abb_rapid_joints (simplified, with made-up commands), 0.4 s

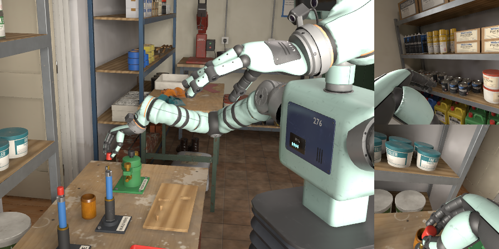R joints 15 59 -1 113 59 -100 125, 494 -440 252, 43 22 -87, 46 -89 0, 11, tips 12 25 104, 21 49 105, 5 49 105. L joints 16 123 14 113 107 -45 98, 466 306 609, 53 -51 -68, -83 -47 -29, 81, tips 13 10 103, 18 -89 104, 3 -89 105. Torso joints 334. Base. Camera 676 786 719, -32 -90 -29, -94 33 3
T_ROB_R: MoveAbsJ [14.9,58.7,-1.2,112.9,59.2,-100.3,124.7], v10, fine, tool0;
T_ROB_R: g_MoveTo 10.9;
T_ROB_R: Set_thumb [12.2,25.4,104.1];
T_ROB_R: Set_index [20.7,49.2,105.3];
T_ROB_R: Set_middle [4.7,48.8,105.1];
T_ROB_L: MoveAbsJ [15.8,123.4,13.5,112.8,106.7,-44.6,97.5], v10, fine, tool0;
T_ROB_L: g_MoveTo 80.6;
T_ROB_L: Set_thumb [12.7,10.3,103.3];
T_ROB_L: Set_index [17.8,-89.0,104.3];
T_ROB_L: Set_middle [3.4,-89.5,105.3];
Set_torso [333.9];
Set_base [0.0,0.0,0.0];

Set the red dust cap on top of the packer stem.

T_ROB_R: MoveAbsJ [15.0,57.4,-2.5,111.3,56.6,-97.4,122.9], v40, fine, tool0;
T_ROB_R: g_MoveTo 0.0;
T_ROB_R: Set_thumb [12.9,35.1,101.4];
T_ROB_R: Set_index [19.2,44.4,103.6];
T_ROB_R: Set_middle [5.0,45.0,103.5];
T_ROB_L: MoveAbsJ [15.8,123.4,13.5,112.8,106.7,-44.5,97.4], v10, fine, tool0;
